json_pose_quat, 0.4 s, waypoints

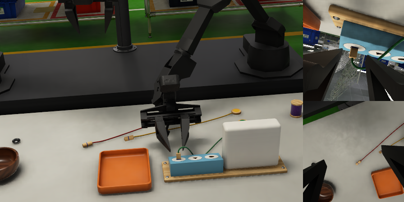R 286 -72 272, -6 -2 -100, 7 100 -3, 66. L 529 115 51, 94 3 -33, -3 100 0, 28. Camera 1453 33 631, -90 3 -44, 6 100 -5
{"right": {"position": [0.286, -0.072, 0.272], "rotation": [0.029, -0.036, -0.999, 0.012], "gripper": 0.066}, "left": {"position": [0.529, 0.115, 0.051], "rotation": [0.581, -0.012, 0.814, 0.010], "gripper": 0.028}}

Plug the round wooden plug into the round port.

{"left": {"position": [0.482, 0.078, 0.066], "rotation": [0.504, -0.216, 0.833, -0.074]}}
